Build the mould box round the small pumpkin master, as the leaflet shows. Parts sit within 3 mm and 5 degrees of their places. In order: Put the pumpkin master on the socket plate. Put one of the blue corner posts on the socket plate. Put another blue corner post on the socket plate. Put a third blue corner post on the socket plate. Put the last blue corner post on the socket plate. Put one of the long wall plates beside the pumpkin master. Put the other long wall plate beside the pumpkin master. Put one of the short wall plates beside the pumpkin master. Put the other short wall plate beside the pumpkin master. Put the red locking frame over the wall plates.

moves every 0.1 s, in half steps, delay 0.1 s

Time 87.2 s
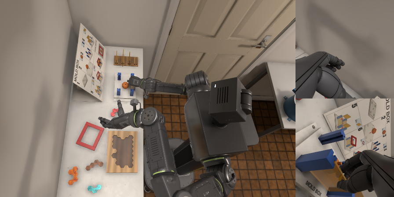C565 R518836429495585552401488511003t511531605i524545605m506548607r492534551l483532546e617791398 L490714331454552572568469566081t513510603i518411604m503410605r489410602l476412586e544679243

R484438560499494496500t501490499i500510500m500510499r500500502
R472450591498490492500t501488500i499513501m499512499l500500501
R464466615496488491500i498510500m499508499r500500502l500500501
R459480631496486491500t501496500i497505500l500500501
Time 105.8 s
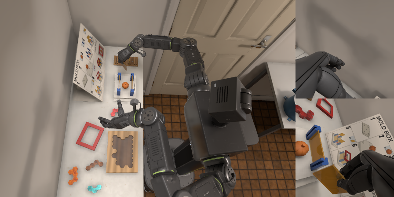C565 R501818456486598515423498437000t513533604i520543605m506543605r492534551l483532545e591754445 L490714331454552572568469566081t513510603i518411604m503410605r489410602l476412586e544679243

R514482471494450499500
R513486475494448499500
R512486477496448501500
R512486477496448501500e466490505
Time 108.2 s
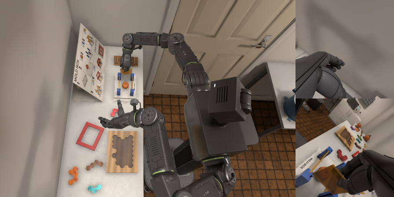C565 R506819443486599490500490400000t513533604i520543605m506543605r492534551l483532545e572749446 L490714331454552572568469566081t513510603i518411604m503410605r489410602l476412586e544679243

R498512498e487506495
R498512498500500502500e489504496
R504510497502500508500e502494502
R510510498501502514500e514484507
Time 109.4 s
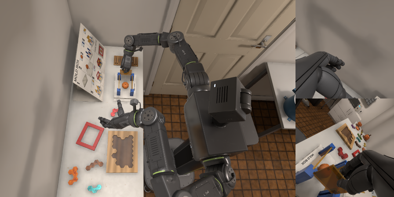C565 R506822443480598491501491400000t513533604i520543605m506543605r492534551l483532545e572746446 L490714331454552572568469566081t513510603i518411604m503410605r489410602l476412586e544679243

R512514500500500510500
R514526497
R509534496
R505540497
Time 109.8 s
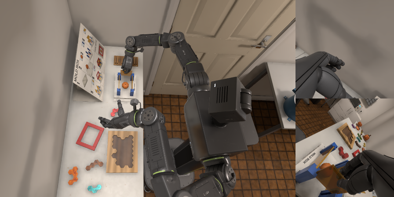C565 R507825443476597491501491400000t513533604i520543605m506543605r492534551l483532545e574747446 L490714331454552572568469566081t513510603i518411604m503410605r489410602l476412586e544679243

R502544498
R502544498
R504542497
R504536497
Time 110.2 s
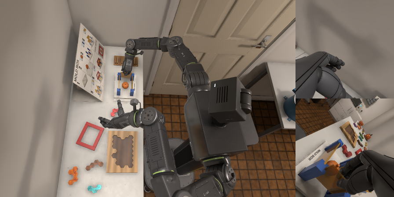C565 R507832443476597491501491400000t513533604i520543605m506543605r492534551l483532545e573753444 L490714331454552572568469566081t513510603i518411604m503410605r489410602l476412586e544679243

R504530497
hold
R504510497
hold
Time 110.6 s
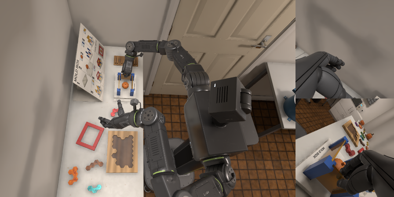C565 R507837443476597491501491400000t513533604i520543605m506543605r492534551l483532545e571758442 L490714331454552572568469566081t513510603i518411604m503410605r489410602l476412586e544679243

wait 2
R502498498t502515494i498492497m499493496
R502496500t501500500i500499500m500499500
Rt500499500i500501500m500501500
R504492499t500499500i500502500m500502500
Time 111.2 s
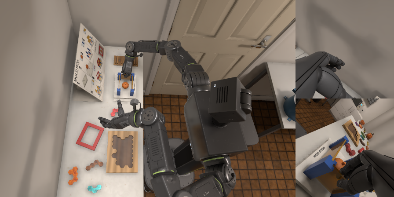C565 R507837443476597491501491400000t513532604i521544606m506544605r492534551l483532545e571758441 L490714331454552572568469566081t513510603i518411604m503410605r489410602l476412586e544679243

R504474499t500499499i500504500m500502499
R507456503500502502500t500498500m500503500
R512446510502512502500t500492500i500509500m500509500r500500502l500500501
R519448514502522502500t500488500i500512499m500514500
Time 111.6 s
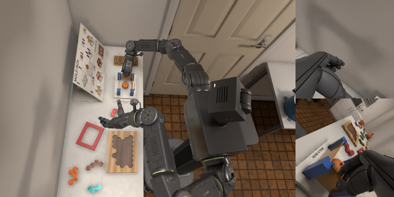C565 R507834443476597491501491400005t513529604i521547606m506547605r492534551l483532545e572756443 L490714331454552572568469566081t513510603i518411604m503410605r489410602l476412586e544679243

R526458519505534503500t500491500i499511499l500500503
R529468523505542503500i499507500m499506500r500500502l500500503e552432526
R531478524507548503500e565456517
R534484528507550503500r500500502e579488506
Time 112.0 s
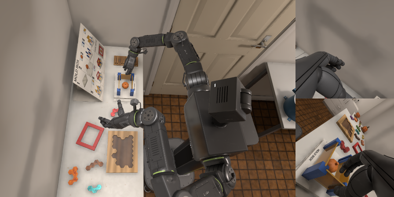C565 R510827447473596497486493401028t513519604i520559605m506560605r492534554l483532548e579745448 L490714331454552572568469566081t513510603i518411604m503410605r489410602l476412586e544679243

R535490534509550502500l500500501e589510496
R536492538509552504500e593526487
R533494542509552504500e586530482
R529494543509552504500e579534478
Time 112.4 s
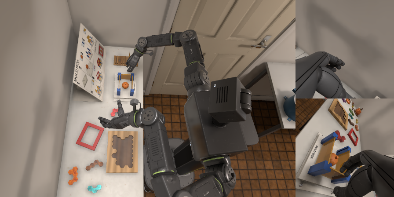C565 R515826451473596508460497408029t513518604i520560606m505560605r492534555l482532550e592744448 L490714331454552572568469566081t513510603i518411604m503410605r489410602l476412586e544679243

R523496544509552504500e565532479
R517498543509552504500e555528479
R513498544509550504500e543524481
R507498545509550504500e533524481
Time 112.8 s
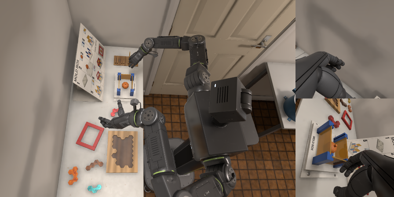C565 R518825459475595520436500423029t513518604i520560606m505560605r492534556l482532550e603749445 L490714331454552572568469566081t513510603i518411604m503410605r489410602l476412586e544679243

R501498545509550504500e523526483
R495500546511552504500e515528483
R489498545511552504500e507530484
R483498544511552504500e496524491
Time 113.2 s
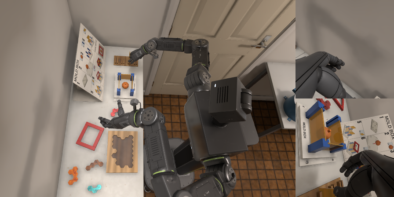C565 R519826467481593530418502443029t513518604i520560606m505560605r492534556l482532550e607753443 L490714331454552572568469566081t513510603i518411604m503410605r489410602l476412586e544679243

R480498543509552504500
R478500543509552504500
R478502543509550504500
R478506541511550504500
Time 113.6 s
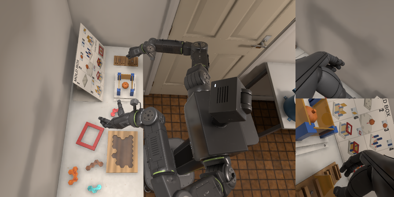C565 R516826474489591539405502468029t513518604i520560606m505560605r492534556l482532550e606756441 L490714331454552572568469566081t513510603i518411604m503410605r489410602l476412586e544679243

R481512537509544504500
R484520530509536504500
R490518520507524503500
hold
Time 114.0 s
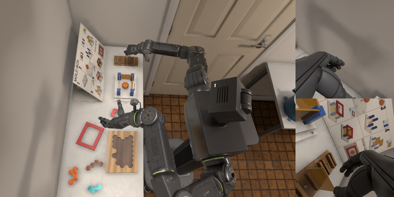C565 R513828480497589545400501492029t513518604i520560606m505560605r492534556l482532550e603764438 L490714331454552572568469566081t513510603i518411604m503410605r489410602l476412586e544679243

R501504504502506500500
hold
hold
hold
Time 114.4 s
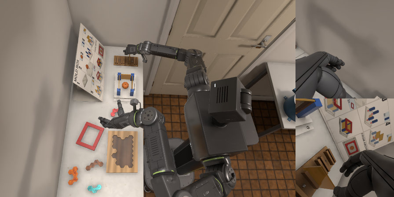C565 R512829482500589546400501497029t513518604i520560606m505560605r492534556l482532550e601767437 L490714331454552572568469566081t513510603i518411604m503410605r489410602l476412586e544679243

R502516498t500502500i500496500m500497500
R500534498t500504500i500494500m500495500
R500546500500500502500t500504500i500494500m500495500
R500548500t500504500i500494500m500495500
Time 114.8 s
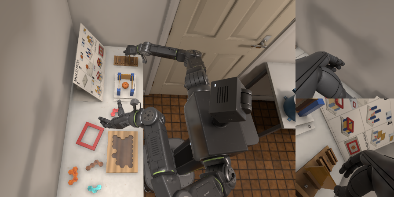C565 R512832482500589546400501498023t513521604i520556606m505557605r492534556l482532550e601768436 L490714331454552572568469566081t513510603i518411604m503410605r489410602l476412586e544679243

R502540500t500503500i500494500m500495500
R502532500t500503500i500494500m500495500
R502520498t500503500i500494500m500495500
Rt500504500i500494500m500495500
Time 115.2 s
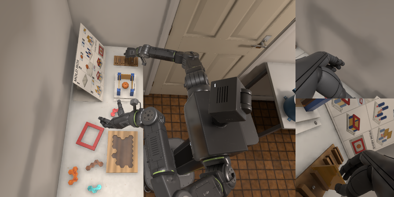C565 R512839482499589546400500498012t513525604i520549606m505550605r492534556l482532550e598770435 L490714331454552572568469566081t513510603i518411604m503410605r489410602l476412586e544679243

Rt499504500i500493499m500495500
Rt499504500m500495500
Rt500504500m500495499
Rt501505499i499497499m500498499
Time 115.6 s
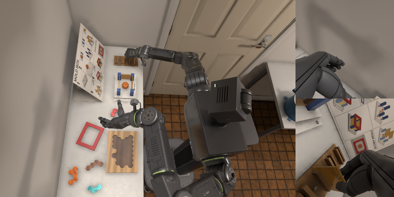C565 R512840482499589546400500497003t512528605i521543605m505544606r492534556l482532550e597771434 L490714331454552572568469566081t513510603i518411604m503410605r489410602l476412586e544679243

Rt502516494i497492497m500494496r500500498l500501499
Rt503526487i495486493m499490493l501500498
Rt503527486i495485492m499488492r500500497l501500498
Rt503527486i495483492m498487493l501500498
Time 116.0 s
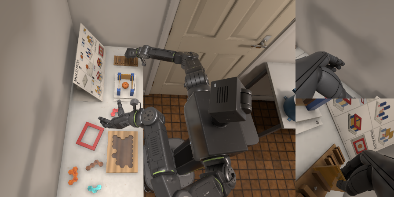C565 R512840482499589546400500497000t513531604i521542605m506542604r492534554l483533548e597771434 L490714331454552572568469566081t513510603i518411604m503410605r489410602l476412586e544679243

Ri494484492m498488493r500500498l501499498
hold
hold
Ri495484492l500500499
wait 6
R504490497
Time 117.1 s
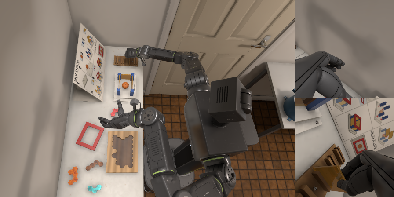C565 R512840482499589546400500498000t512531604i520542605m504542604r492534551l483532546e597771434 L490714331454552572568469566081t513510603i518411604m503410605r489410602l476412586e544679243

R504482497
R504472499
R504464497
R501454485498494500500
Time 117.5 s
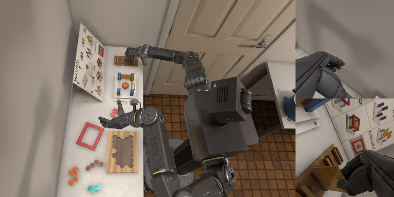C565 R512838482499589546400500497000t512531604i520542605m504542604r492534551l483532546e598770435 L490714331454552572568469566081t513510603i518411604m503410605r489410602l476412586e544679243

R501446473498484500500
R501442455498470498500
R501444443496460499500
R498448431496452499500e520424537
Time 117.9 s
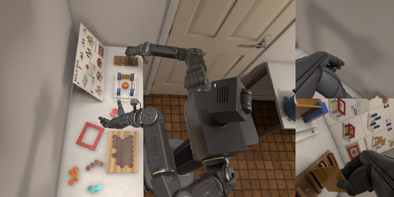C565 R512830478495589545401500488000t512531604i520542605m504542604r492534551l483532546e602765437 L490714331454552572568469566081t513510603i518411604m503410605r489410602l476412586e544679243

R497452427494448499500e516434529
R497452425494446499500e517464513
R499454425494446499500e518488500
R499454423494446501500e517506492
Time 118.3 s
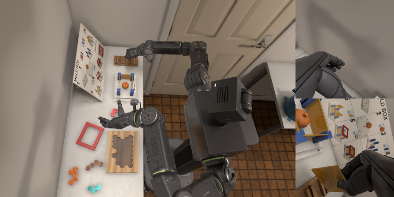C565 R511822468484590540407500463000t512531604i520542605m504542604r492534551l483532546e605756442 L490714331454552572568469566081t513510603i518411604m503410605r489410602l476412586e544679243

R499458423496446501500e514520487
R496460421496446501500e506518489
R496464421496446501500
R496468419494446501500
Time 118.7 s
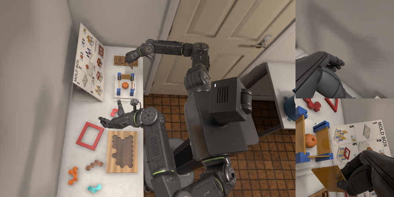C565 R510816456474591532421500438000t512531604i520542605m504542604r492534551l483532546e608757441 L490714331454552572568469566081t513510603i518411604m503410605r489410602l476412586e544679243

R496472419494446499500
R495476417494446499500
R495482417494446499500
R495488415494446499500
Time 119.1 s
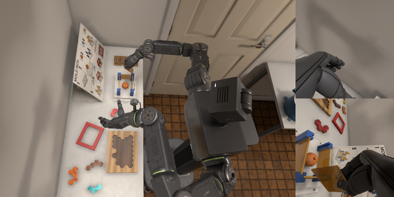C565 R509812443467592522442498419000t512531604i520541605m504542604r492534551l483532546e607757441 L490714331454552572568469566081t513510603i518411604m503410605r489410602l476412586e544679243

R495492415494446499500
R495498415494446501500e462498512
R495502415494446501500
R495506415496446499500
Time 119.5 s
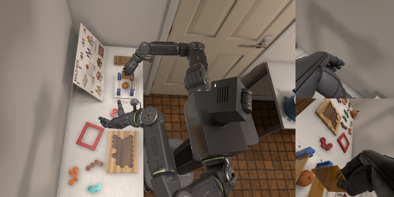C565 R508812430463592509467496406000t512531604i520541605m504542604r492534551l483532546e602757442 L490714331454552572568469566081t513510603i518411604m503410605r489410602l476412586e544679243

R495508417496446499500
R495516427496454499500
R498522441496462501500
R500518461
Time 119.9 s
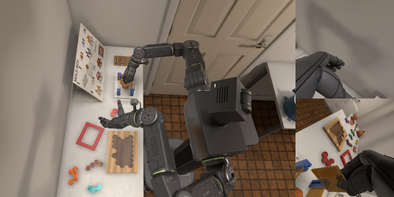C565 R507814417463593497493494400000t512531604i520541605m504542604r492534551l483532546e595757443 L490714331454552572568469566081t513510603i518411604m503410605r489410602l476412586e544679243

hold
R502504489498494500500
hold
hold
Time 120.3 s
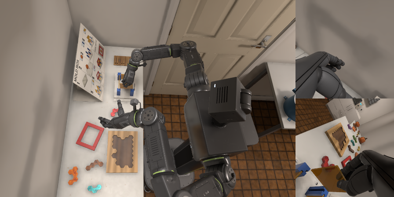C565 R507816414463592493501493400000t512531604i520541605m504542604r492534551l483532546e592758443 L490714331454552572568469566081t513510603i518411604m503410605r489410602l476412586e544679243

hold
R502502498501502496500
R499506496501504494500
R499510496501504494500
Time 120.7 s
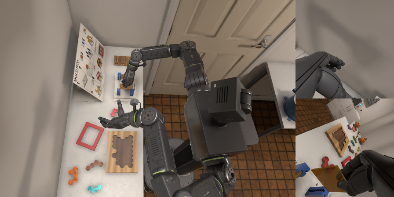C565 R506816414464593493501492400000t512531604i520541605m504542604r492534551l483532546e591759443 L490714331454552572568469566081t513510603i518411604m503410605r489410602l476412586e544679243

R499512496
R502514498
R502514498
R502514498
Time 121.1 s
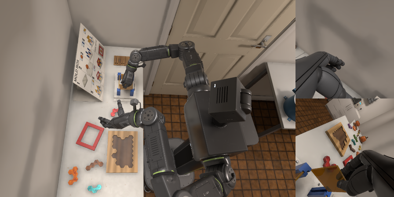C565 R506818413466594493500493400000t512531604i520541605m504542604r492534551l483532546e590759443 L490714331454552572568469566081t513510603i518411604m503410605r489410602l476412586e544679243

R498514498
R496512499
R498512498
R504512497501500506500
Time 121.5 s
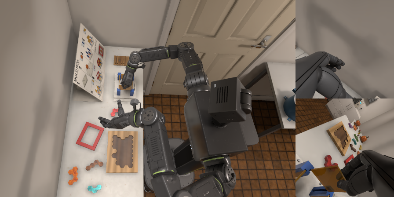C565 R506821413466594493500493400000t512531604i520541605m504542604r492534551l483532546e589760442 L490714331454552572568469566081t513510603i518411604m503410605r489410602l476412586e544679243

R510510498501500514500
R512506498e524506495
hold
hold
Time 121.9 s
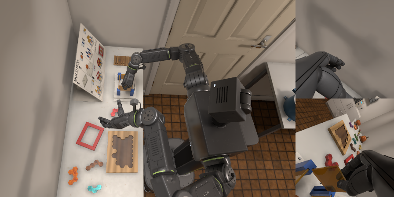C565 R506823413461592493500493400000t512531604i520541605m504542604r492534551l483532546e591762441 L490714331454552572568469566081t513510603i518411604m503410605r489410602l476412586e544679243

hold
hold
hold
R508506498499500506500
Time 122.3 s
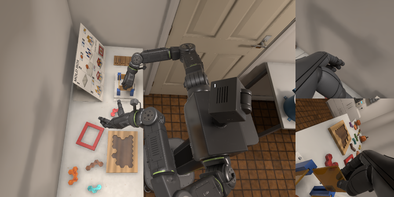C565 R506823413460591493500493400000t512531604i520541605m504542604r492534551l483532546e592762441 L490714331454552572568469566081t513510603i518411604m503410605r489410602l476412586e544679243

R512514498500500510500
R512526498
R508534498
R504542499
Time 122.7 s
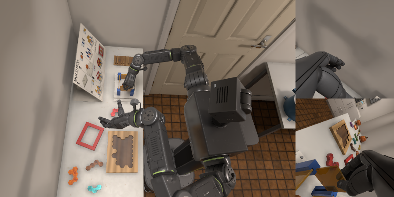C565 R507825413457590493500493400000t512531604i520541605m504542604r492534551l483532546e594763440 L490714331454552572568469566081t513510603i518411604m503410605r489410602l476412586e544679243

R502546500
R502546498
R502542498
R504536499
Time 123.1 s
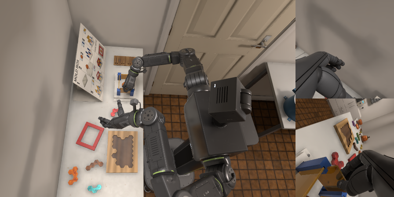C565 R507832413456590493500492400000t512531604i520541605m504542604r492534551l483532546e593767438 L490714331454552572568469566081t513510603i518411604m503410605r489410602l476412586e544679243

R504530497
hold
hold
hold
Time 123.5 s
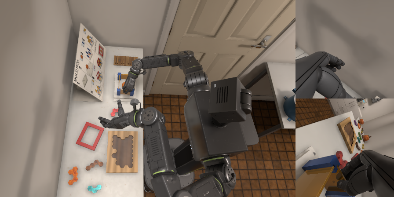C565 R507837413456590493501493400000t512531604i520541605m504542604r492534551l483532546e592770436 L490714331454552572568469566081t513510603i518411604m503410605r489410602l476412586e544679243

hold
R504500499
hold
Rt502514495i497492497m500494497
R502498500t501500500i500499500m500499500
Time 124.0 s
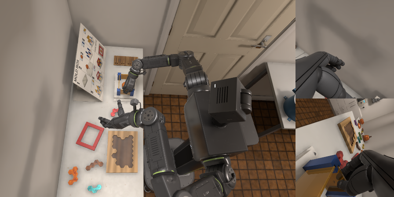C565 R507837413456590493500493400000t512531604i520541605m504542604r492534551l483532546e592770436 L490714331454552572568469566081t513510603i518411604m503410605r489410602l476412586e544679243

Rt500499500i500501500m500501500
R502496500t500499500i500502500m500502500
R502488498t500499500i501505501m500502500
R502474498t500499500i500502500m500503500
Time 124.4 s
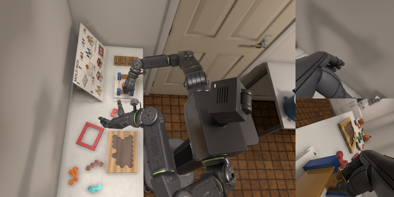C565 R507837413456590493500493400002t512528604i520542605m505544605r492534551l483532546e592770436 L490714331454552572568469566081t513510603i518411604m503410605r489410602l476412586e544679243

R502458498t500492499i501513499m500510500r500500502l500500501
R502444498t501487500i501523498m500515500l500500502e508468521
R504440497t501484500i501525498m500518500r500500503l500500502e508466521
R502444498t501487501i499517500m500515501e508468519
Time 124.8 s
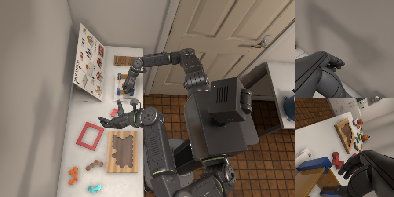C565 R507831413456590493500493400026t512519604i521558605m505556605r492534553l483532547e593768437 L490714331454552572568469566081t513510603i518411604m503410605r489410602l476412586e544679243

R502456498t500494501i499507501l500500501e505476513
Rt500498500r499500501e502486508
hold
Ri500499500r500500501l500501501
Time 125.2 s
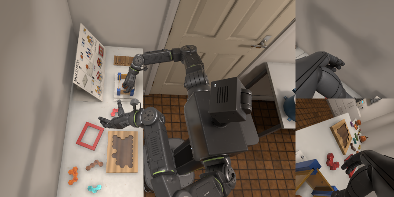C565 R507825413456590494500493400046t513510605i520569605m505568606r492534555l482532548e594763440 L490714331454552572568469566081t513510603i518411604m503410605r489410602l476412586e544679243

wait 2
Rt500499500i500501500
Rt500495501i500506501m500504500r500499504l500500501
Rt500488501i499511501m500511501r499501520l501498512
Rt500483499i498516499m499517500r497523542l499508532
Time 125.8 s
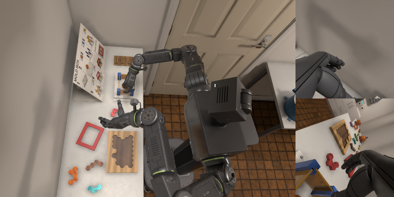C565 R507824413456590493500493400052t513507605i520573606m505571606r492533558l482532550e594763440 L490714331454552572568469566081t513510603i518411604m503410605r489410602l476412586e544679243

Rt500485498i498514498m499517499r497546542l495535539
Rm499511499r499553523l493552524
Rl495543505
Rr501516498l499522495
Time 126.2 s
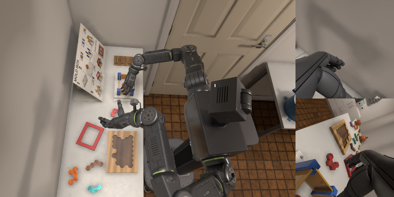C565 R507824413456590493500493400080t513490603i518589604m504589605r489580604l477572591e594763440 L490714331454552572568469566081t513510603i518411604m503410605r489410602l476412586e544679243

Rr500506499l501508497
R494496489498508498500t500505501i500495501m500494500r500495500l501491503
R478494472493520495500t500510501i500489501m500489500r500489500l500491504
R462492455488532490500t500514501i500487501m500489500r500489500l500494503
